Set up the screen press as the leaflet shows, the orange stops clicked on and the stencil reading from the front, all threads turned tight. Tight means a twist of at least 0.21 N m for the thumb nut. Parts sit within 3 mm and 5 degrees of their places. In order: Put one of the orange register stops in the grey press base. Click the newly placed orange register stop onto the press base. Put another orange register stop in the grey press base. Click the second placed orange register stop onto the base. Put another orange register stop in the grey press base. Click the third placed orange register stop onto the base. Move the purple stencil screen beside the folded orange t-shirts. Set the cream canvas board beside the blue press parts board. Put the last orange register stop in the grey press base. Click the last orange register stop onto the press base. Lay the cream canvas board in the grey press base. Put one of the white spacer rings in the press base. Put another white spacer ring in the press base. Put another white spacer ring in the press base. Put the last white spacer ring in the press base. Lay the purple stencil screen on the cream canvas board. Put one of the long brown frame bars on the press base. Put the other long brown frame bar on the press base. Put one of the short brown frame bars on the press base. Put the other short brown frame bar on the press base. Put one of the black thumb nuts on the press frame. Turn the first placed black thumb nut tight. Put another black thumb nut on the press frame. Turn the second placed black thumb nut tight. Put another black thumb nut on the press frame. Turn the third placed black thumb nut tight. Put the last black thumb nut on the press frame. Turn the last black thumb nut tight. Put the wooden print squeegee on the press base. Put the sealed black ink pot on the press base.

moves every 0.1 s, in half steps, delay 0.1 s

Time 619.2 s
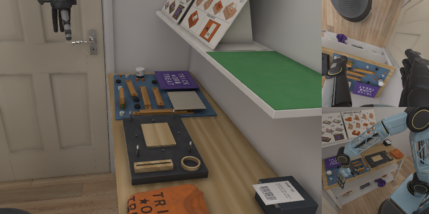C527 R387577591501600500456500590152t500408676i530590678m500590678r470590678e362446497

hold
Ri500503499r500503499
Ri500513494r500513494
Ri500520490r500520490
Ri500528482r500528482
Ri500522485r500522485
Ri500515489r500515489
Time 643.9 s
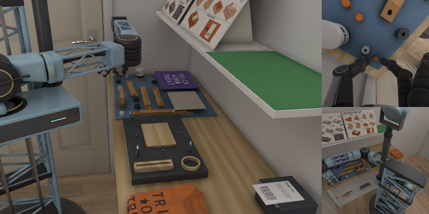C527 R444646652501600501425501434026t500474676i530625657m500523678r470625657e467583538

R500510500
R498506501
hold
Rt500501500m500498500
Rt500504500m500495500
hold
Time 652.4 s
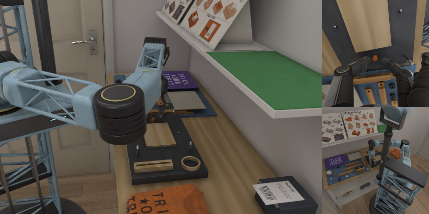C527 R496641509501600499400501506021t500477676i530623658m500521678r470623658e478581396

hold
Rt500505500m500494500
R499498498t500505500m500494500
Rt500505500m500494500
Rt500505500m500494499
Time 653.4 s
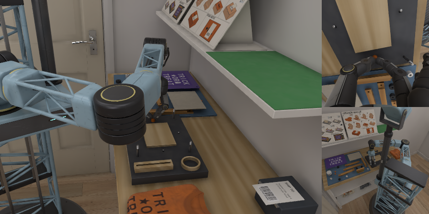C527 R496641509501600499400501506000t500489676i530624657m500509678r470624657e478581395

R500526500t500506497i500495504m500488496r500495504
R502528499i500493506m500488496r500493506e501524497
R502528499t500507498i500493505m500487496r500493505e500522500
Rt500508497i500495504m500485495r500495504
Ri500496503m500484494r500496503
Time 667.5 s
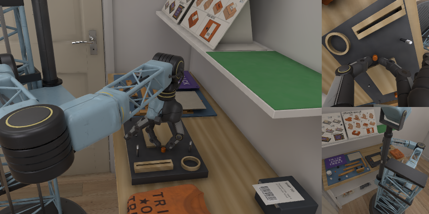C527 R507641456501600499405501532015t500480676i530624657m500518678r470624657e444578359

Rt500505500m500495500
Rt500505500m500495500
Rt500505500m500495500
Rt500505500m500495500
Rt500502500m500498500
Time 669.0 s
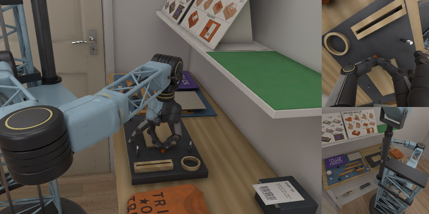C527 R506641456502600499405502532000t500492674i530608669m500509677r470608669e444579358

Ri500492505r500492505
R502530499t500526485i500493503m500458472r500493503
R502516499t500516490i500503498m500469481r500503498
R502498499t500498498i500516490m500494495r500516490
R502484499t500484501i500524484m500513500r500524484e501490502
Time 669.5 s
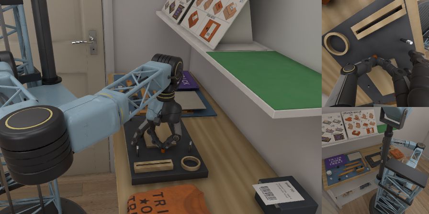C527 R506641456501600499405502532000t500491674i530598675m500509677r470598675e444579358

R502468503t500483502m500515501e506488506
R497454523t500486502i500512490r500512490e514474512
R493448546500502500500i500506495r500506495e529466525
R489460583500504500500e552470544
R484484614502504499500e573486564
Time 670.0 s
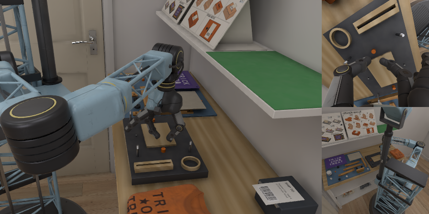C527 R506632461501600499405501532023t500475676i530623658m500522678r470623658e447573361

R483500629502504499500e581490578
R482504630502506499500e581490585
R481506628503506498500e576496590
R482506630504506500500e572500590
R481506628504504500500e569498601
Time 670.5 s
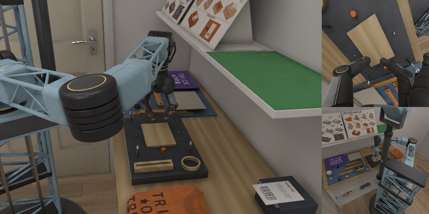C527 R501631494502600500407502537025t500474676i530625657m500523678r470625657e468569382

R482508630503504498500e566498607
R480508631503504498500e560496609
R482506630504506500500e554498614
R481506628504506500500e548504616
R481506628503504498500e542502617
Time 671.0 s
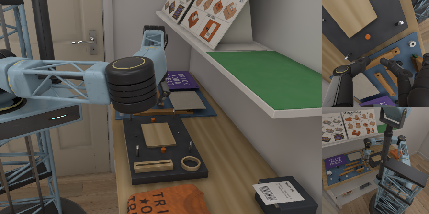C527 R495633529503600502409502542025t500474676i530625657m500523678r470625657e485568412

R481506628503504498500e534500617
R482506630503504498500e528500621
R482506630503506498500e521504622
R482506630503506498500e515504619
R482506627503504498500e508502619
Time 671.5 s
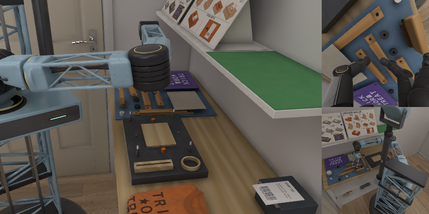C527 R490634564504600504411502546025t500474676i530625657m500523678r470625657e493568446

R483506629503504498500e502508620
R482506630505504497500e495508624
R482506630505506497500e488508621
R482506627503506498500e481506621
R482506627503504498500e474508618
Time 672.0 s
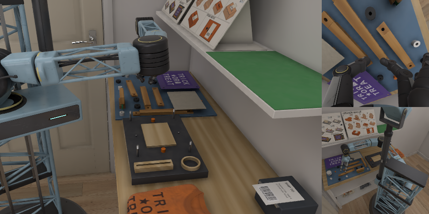C527 R484636599505600506414502551025t500474676i530625657m500523678r470625657e493569480

R485506623505504497500e470508613
R485506616505504497500e466508604
R488506598503504498500e467506585
R491508575503504498500e473510567
R496510549
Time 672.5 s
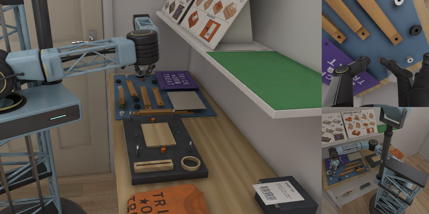C527 R479637631506600507416501554025t500474676i530625657m500523678r470625657e484571510

R499510529
R500510512
R501506502
hold
R502500499
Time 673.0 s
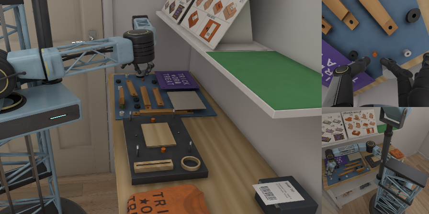C527 R478640639507599508417501555025t500474676i530625657m500523678r470625657e481573517

hold
hold
R500508500
R503518501
R503530501
R503534501e501524502
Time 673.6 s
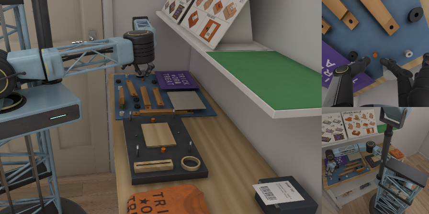C527 R479642639507599509417501555025t500474676i530625657m500523678r470625657e481574517

R500530500
R500520500
R499508498
R499504498
hold
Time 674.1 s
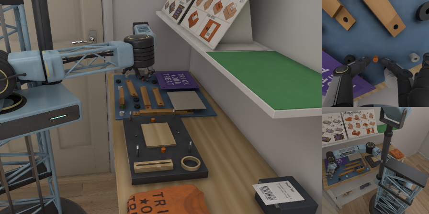C527 R479648639507599509417501555025t500474676i530625657m500523678r470625657e481577517

Rt500501500m500499500
Rt500504500m500495500
hold
Rt500504500
Rt500504500m500495500
Rt500504500
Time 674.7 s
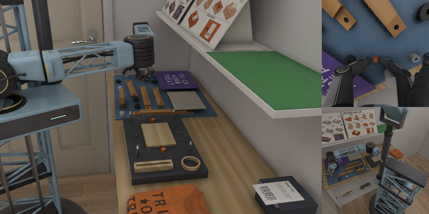C527 R479648639507599508417501555018t500477676i530625657m500519678r470625657e481577517

Rt500505500m500495500
Rm500495500
Rt500501500m500499500
R498504501t500503499i500497503m500495498r500497503
Rt500504498i500493506m500494497r500493506
Rt500505498i500493506m500492497r500493506
Ri500492506m500493498r500492506
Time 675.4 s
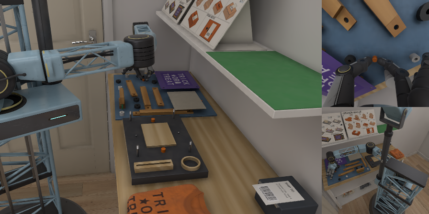C527 R479648639507599508417501555012t500479676i530622659m500514678r470622659e481577517

Ri500492506m500494498r500492506
Ri500492506r500492506
Ri500492505r500492505
R498500501i500492505r500492505
R498494501
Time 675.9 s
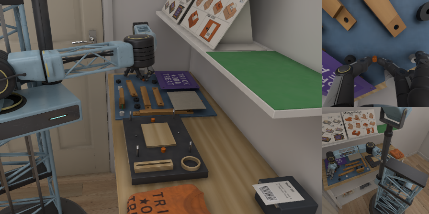C527 R479648639507599508417501555011t500480676i530611668m500514678r470611668e481577517

R498484501i500495503r500495503
R500468500
R502444499e499478498
R502424492500502500500e501470490
R510420462500510500500e513458462
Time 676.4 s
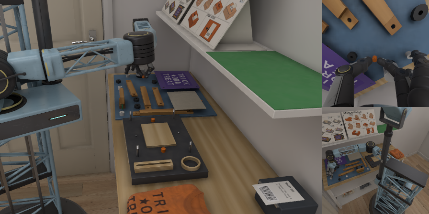C527 R479641639507599509417501555011t500480676i530603672m500514678r470603672e481574517

R519426426500518500500e525452432
R529454397499526503500e534466405
R533480383498530504500e536482392
R532496378498530504500e533490387
R533498376498530501500e528492386
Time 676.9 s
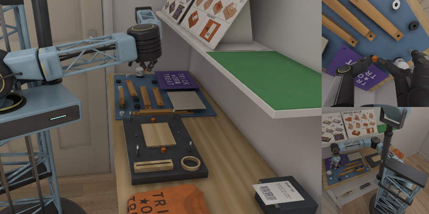C527 R485627619508599508428500569011t500480676i530603672m500514678r470603672e488565498

R533498376498530501500e521492387
R534500377497530502500e515494389
R534500377498530504500e510494387
R534498377498532504500e503490384
R533498376498532501500e498492387
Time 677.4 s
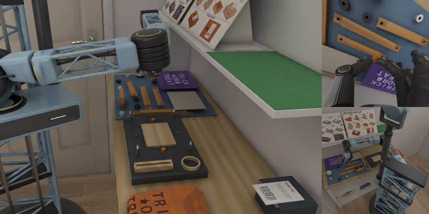C527 R494626586509599505449500586011t500480676i530603672m500514678r470603672e493562467

R531500377498530501500e493496390
R532500378498530501500e487494392
R532498378498530501500e481490393
R532498378498530501500e476492393
R534498377498530501500e472494398
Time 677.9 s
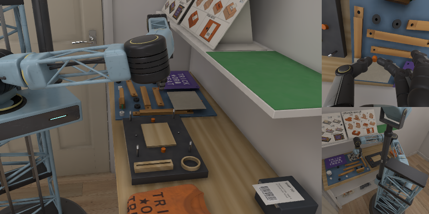C527 R504626553510600503476500597011t500480676i530603672m500514678r470603672e491560436

R533498380497530499500e468494403
R533498380497530499500e462494401
R532496378497530499500e458494402
R532496378500530500500e455496408
R532498381500530500500e451498410
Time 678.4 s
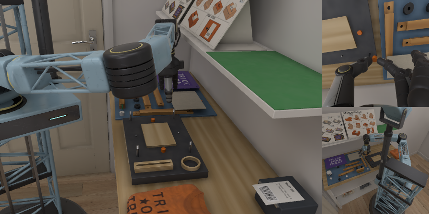C527 R513625520510599499504500600011t500480676i530603672m500514678r470603672e482559408

R533502383497530499500e452500419
R531516391497526499500e455506429
R525534406499522498500e461512442
R515552440499516498500e477526460
R505560474e493528484
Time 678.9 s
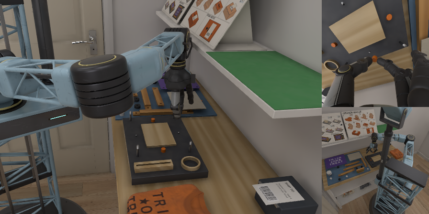C527 R522629491510599497529500596011t500480676i530603672m500514678r470603672e469561386

R501550495e502524496
R500532500e503518498
R498516501
R498510501
hold
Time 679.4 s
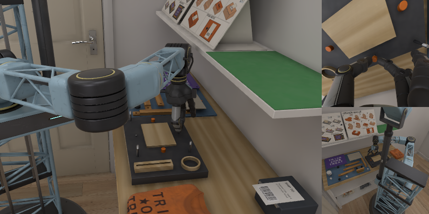C527 R523640487511599496532500595011t500480676i530603672m500514678r470603672e469567384

R500502500
hold
hold
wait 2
R499502498
R499504498
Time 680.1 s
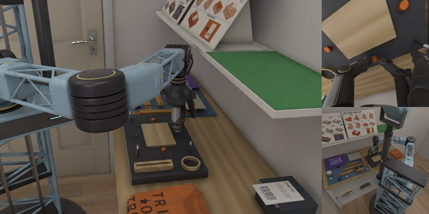C527 R523641487511599496532500595011t500480676i530603672m500514678r470603672e469567384

R499506498
R500508500
R500508500
R500506500
R500506500
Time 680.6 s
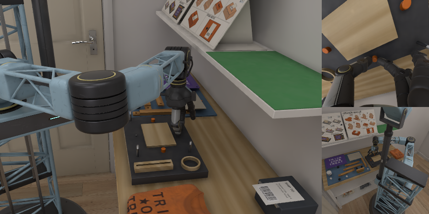C527 R523643487511599496532501595011t500480676i530603672m500514678r470603672e469568384

hold
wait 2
Rt500504499m500495498
Rt500501500m500498500
Rt500499500m500501500
hold
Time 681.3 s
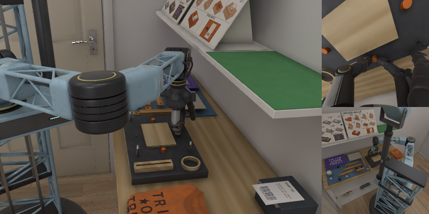C527 R523643487511599496532500595011t500479676i530603672m500514678r470603672e469568384

Rt500499500m500501500
Rt500499500m500501500
Rt500497500m500503500
Rt500496500
Rt500497500i500503498m500503500r500503498
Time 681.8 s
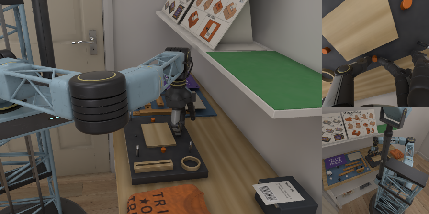C527 R523643487511599496532500595015t500478676i530603672m500516678r470603672e469568384

Rt500499500i500512493m500503500r500512493
Rt500501500i500515490m500503500r500515490
R500494500t500502500i500515489r500515489
R500490500i500506495r500506495
R497486499505502504500i500510491r500510491
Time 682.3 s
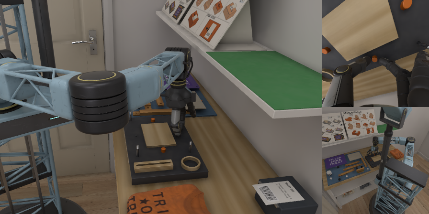C527 R523643487511599496532500595021t500476676i530616665m500521678r470615665e469568384

R496484498508502509500i500509492r500509492e494514490
R496490498507500508500i500507494r500507494
Ri500503497r500503497
Ri500505496r500505496
Rt500502500i500503497m500498500r500503497
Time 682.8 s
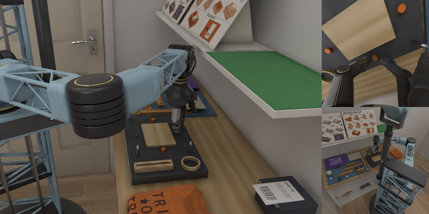C527 R522640487506600500532498595021t500477676i530622660m500521678r470621660e468569382

Rt500505500m500495500
Rm500495500
Rt500505500m500494500
Rt500505500m500494500
Rt500505500m500494500
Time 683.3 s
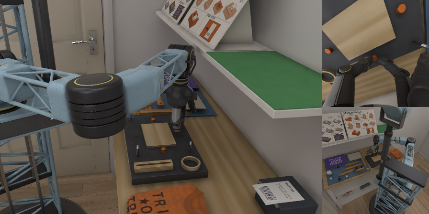C527 R522640487506600500532498595010t500482676i530621660m500515678r470621661e468569382

Rt500505500m500494500
Rt500505500m500494500
R500500500t500505500
R500506500t500501500m500498499
R500514500t500508497i500502498m500487494r500502498
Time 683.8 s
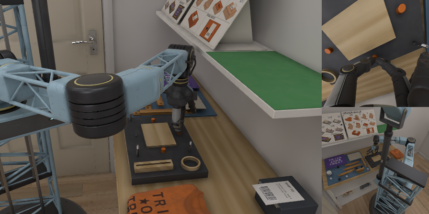C527 R522640487506600500532498595000t500488676i530621660m500509679r470621661e468569382

R500518500t500511495i500496503m500483492r500497503
R499522498t500521489i500495504m500467482r500496503
R499526498t500530483i500495504m500455470r500494504
R499528498t500528484i500496503m500456470r500494505
R499530498i500497502r500492505
